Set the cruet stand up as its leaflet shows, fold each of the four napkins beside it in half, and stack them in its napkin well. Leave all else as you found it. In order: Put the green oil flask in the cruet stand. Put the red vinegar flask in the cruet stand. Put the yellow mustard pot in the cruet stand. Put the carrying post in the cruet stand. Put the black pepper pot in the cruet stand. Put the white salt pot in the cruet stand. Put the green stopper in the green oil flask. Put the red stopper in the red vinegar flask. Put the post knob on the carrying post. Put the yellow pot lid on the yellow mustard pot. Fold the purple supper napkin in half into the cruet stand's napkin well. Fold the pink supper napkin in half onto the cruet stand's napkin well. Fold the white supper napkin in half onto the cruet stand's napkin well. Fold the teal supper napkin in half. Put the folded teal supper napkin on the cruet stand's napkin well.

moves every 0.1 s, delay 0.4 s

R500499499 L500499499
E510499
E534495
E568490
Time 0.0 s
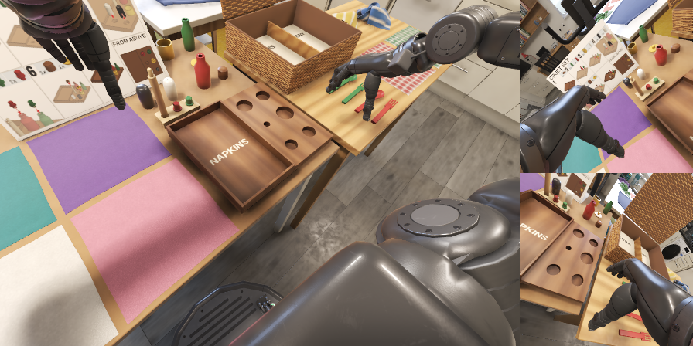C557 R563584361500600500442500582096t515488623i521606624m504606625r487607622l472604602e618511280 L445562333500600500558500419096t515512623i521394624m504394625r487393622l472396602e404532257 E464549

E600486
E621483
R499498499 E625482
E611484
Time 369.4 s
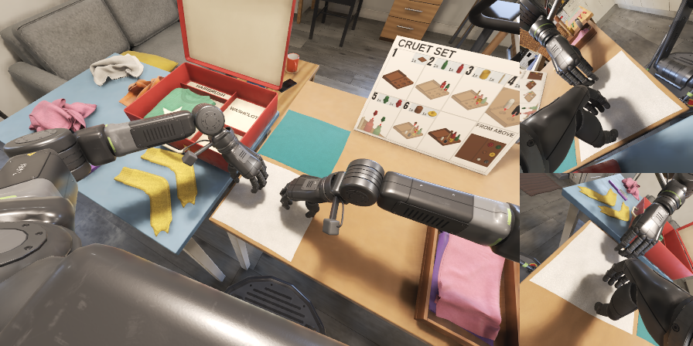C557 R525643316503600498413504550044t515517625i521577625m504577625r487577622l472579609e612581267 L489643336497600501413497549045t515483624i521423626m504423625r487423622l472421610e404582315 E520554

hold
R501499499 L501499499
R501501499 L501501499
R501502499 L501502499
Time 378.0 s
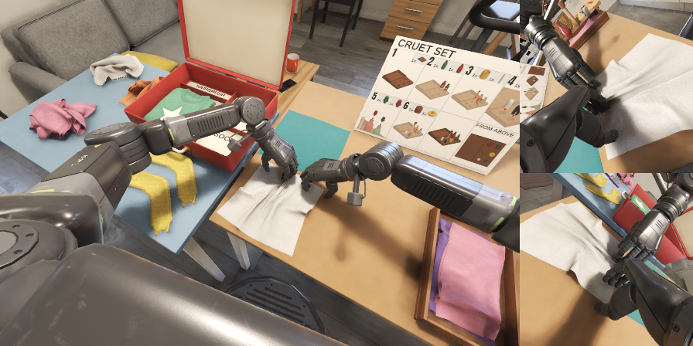C557 R541647333502600498413503549045t515517625i521577626m505577626r487577622l472579609e612580267 L512647349497600502413497550044t515483624i521425625m504423625r487423622l472421610e429588325 E520554

L501500498t500503500i500493500m499494500r500497500l500497500
R501498498 L499496499
R501495498 L497491500m500495500
R501490499i500499500 L494486499t500501500i500501500m500499500
R500487499501501500500t500504500i500496500m500497500r500497500l500497500 L492485494i500504500m500502500
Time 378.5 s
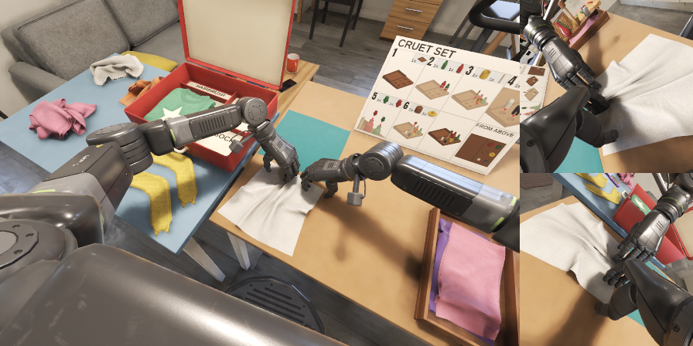C557 R541647333503600498413503549045t515517625i521578626m504577626r487577622l472579609e612580267 L513647349497600502413497550046t515483624i521422625m504423625r487423622l472421610e429588325 E520554

R498485500t500506500i500494500m500494500r500495500l500495500 L489488486i500505500m500503500
R497485502500501500500i500494500r500495500 L487492479
R495486504500502500500t500505500i500495500m500494500r500495500l500495500 L486495475
R494488505501502501500t500503499i500497499m500498499l500497500 L486496475500499500500
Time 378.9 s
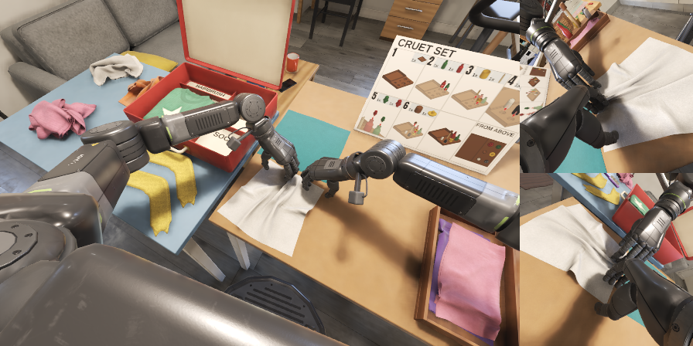C557 R542645333503600498413503550046t515517625i521578626m504578626r487577622l472579609e612579267 L511644348497600502413496550054t515486624i521417625m504418625r487420622l472418610e428587325 E520554

R491492506501502501500t500510498i500494499m500497499 L486496474
R489495506t500501500i500499500m500499500 L486496474
R487498506500502500500 L487496475e482494493
R487499507 L487496475
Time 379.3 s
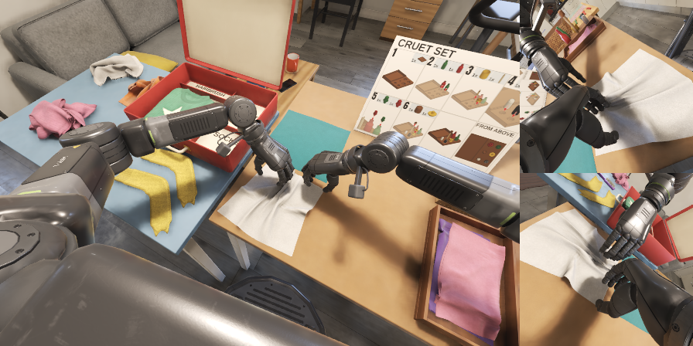C557 R540639334503600499414503552033t515523625i521571626m504571626r487571622l472573609e613577268 L506641340497600502413496550051t515486624i521420625m504420625r487420622l472418610e420585322 E520554

R487500507500502500500 L488497474
R487499507 L490498473
R487499507501502500500 L492500472499500500500
R487499507 L494502472
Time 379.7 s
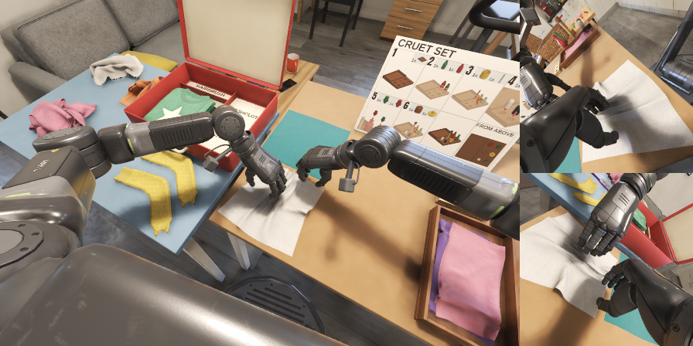C557 R535638337502600499416502554028t515526624i521569625m504570625r487570622l472572609e610577271 L500640330497600502413496549051t515486624i521421625m504420625r487420622l472418610e411584319 E520554

R487501506501501501500 L495503472
R487502506500501501500e489500508 L496504473
R488503505500502500500 L497509479
R490503504 L499513486
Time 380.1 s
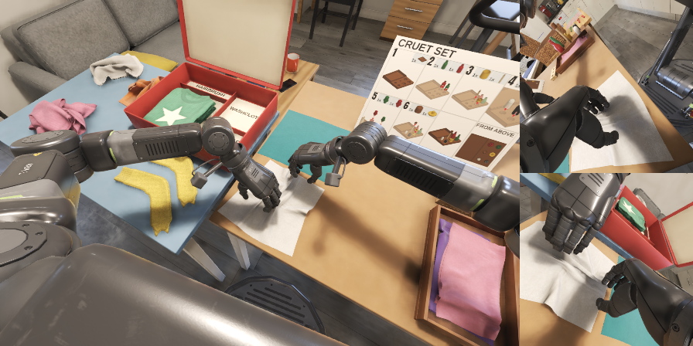C557 R530638340502600499417502556029t515525625i521569626m504570625r487570622l472572609e606577275 L496639319497600502413496549051t515486624i521421625m504420625r487420622l472418610e404583315 E520554

R492503502 L500514491
R495502502 L500511495
R497500501 L500507498
hold
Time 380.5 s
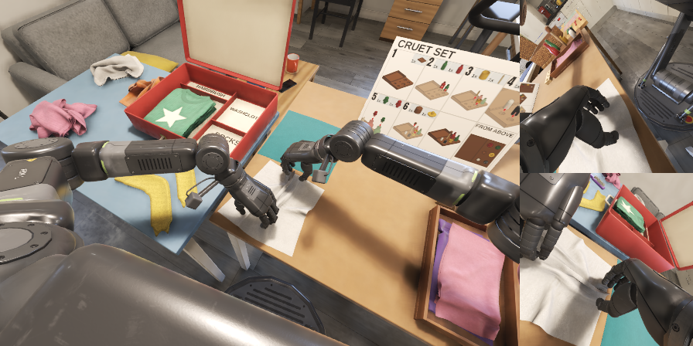C557 R525639343502600499418502558029t515525625i521569626m504570625r487570622l472572609e601578278 L494643310497600502413496549051t515486624i521421625m504420625r487420622l472418610e401584312 E520554

hold
hold
hold
hold
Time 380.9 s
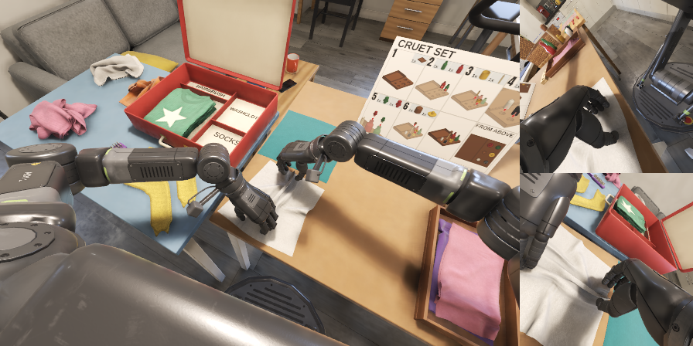C557 R522640344502600499418502558029t515525625i521569626m504570625r487570622l472572609e598579280 L494647308497600501413497549051t515486624i521421625m504420625r487420622l472418610e401586310 E520554

L501498500
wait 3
R501500499t500505500i500494500m500495500r500495500l500495500 L501500498
R501501499 L501501498
R501502499m500495500r500495500l500495500 L500502499
R501502499500499500500t500505499i500497499m500498499
R502503499500498501500t500501500i501500500m500498500
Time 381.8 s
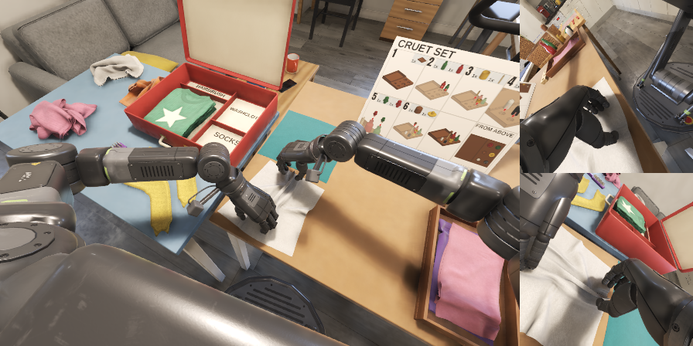C557 R523640344502600500418502558029t515525625i521569626m504570625r487570622l472572609e598579280 L494647308497600501413497549051t515486624i521421625m504420625r487420622l472418610e401586311 E520554

R502503499 L499500500
R502503499500499500500i500501500 L497500501m500501500
R501502499 L496500502
R501503499500499500500 L495500502
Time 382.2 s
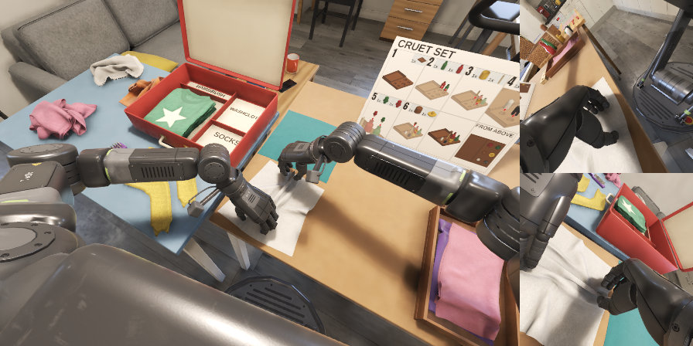C557 R523641344502600499418502557018t515530624i521563625m504564625r487565622l472567609e598579280 L494648308497600501413497549051t515486624i521421625m504420625r487420622l472418610e402586311 E520554

R501504500 L494500502
R500504500 L494500502m500503500
R500503499 L494500503
R501503499 L494500503m501503500
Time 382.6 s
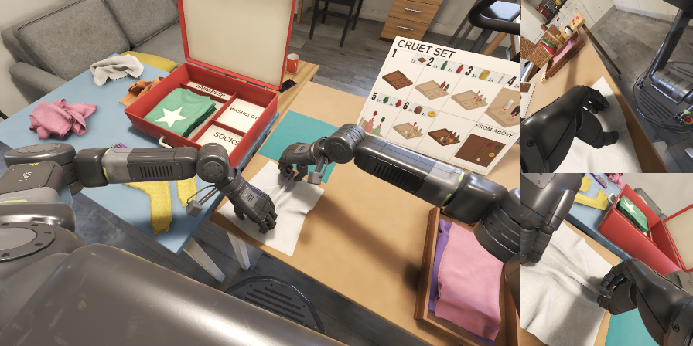C557 R523643344501600499417501556017t515531625i521563625m504563625r487564622l472566609e598580279 L493648309497600501413497549051t515486624i521421625m504419625r487420622l472418610e401585310 E520554

R501504499 L494500502
R501504499 L495500502m501503500
R501503499 L495500502m500503500
R501501499 L496500501
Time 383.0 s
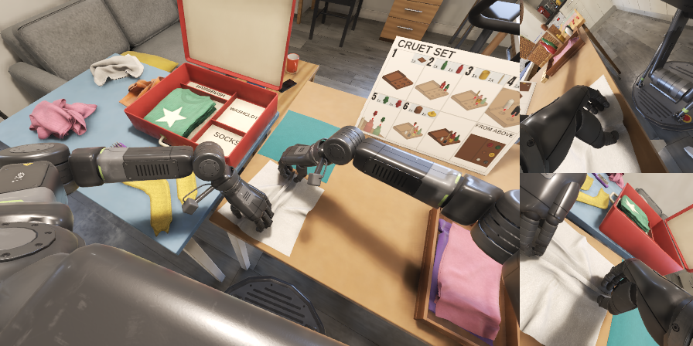C557 R523645344501600499417501555017t515531625i521563625m504563625r487564622l472566609e598581279 L491648310497600501413497549051t515486624i521421625m504419625r487420622l472418610e399584309 E520554

R500501499 L497500501
R500500499 L498500500m500503500
hold
Lm500504500
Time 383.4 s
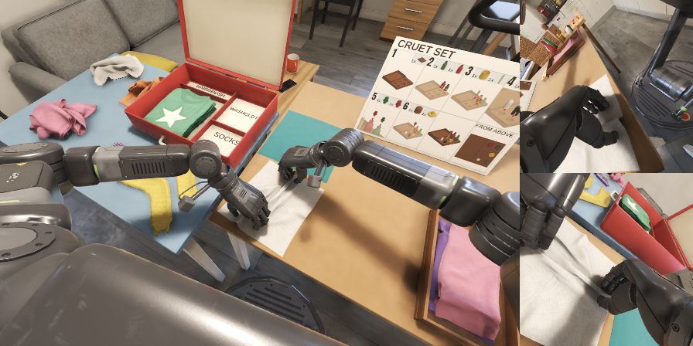C557 R524647345501600499417501555017t515531625i521563625m504563625r487564622l472566609e597582279 L489648311497600501413497549051t515486624i521421625m505420625r487420622l472418610e397583309 E520554

hold
Rt500503500i500498500m500497500r500497500l500497500 L500500499m499504500
Rt500505500i500496500m500495500r500495500l500495500 L500499499
Rt500505500m500494500r500495500l500495500 L501497499500502500500t500497500i500503500m500505500r500503500l500501500
Rt500505500i500496500m500494500r500495500l500494500 L502495499500503500500t500492500i500508500m500506500r500509500l500507500
Rt500505500i500496500m500494500r500495500l500494500 L502494499500504500500t500490500i500505500m500505500r500505500l500510500
